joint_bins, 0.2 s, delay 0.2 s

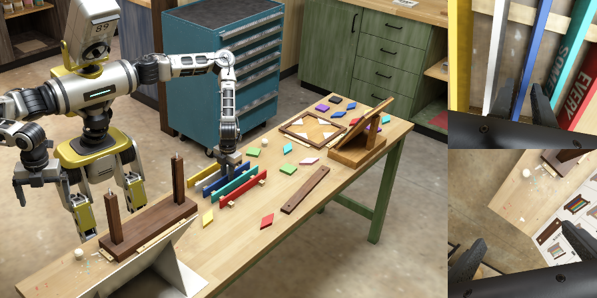R joints 132 62 -123 102 -71 91 -116, 421 -330 331, 0 0 -100, 49 87 0, 110. L joints 89 74 -126 108 77 -56 -44, 344 377 44, 0 0 -100, 99 16 0, 26. Torso joints 457. Base. Camera 1556 -586 1225, -65 51 -56, 61 79 1

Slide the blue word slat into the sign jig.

128 128 128 128 128 128 128 255 128 128 128 128 128 128 128 60 128 128 128 128
